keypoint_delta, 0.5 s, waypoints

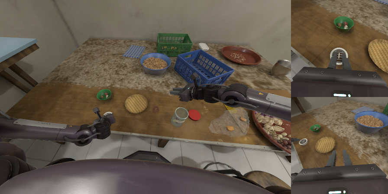R 170 445 391, -58 57 58, 71 0 70, 22. L -265 593 299, -31 67 68, 91 0 41, 16. Base. Head 5 52. Camera 669, 0 79 61, 100 0 0

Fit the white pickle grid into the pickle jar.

R500500500 L499516501500500500500500500 B500500500
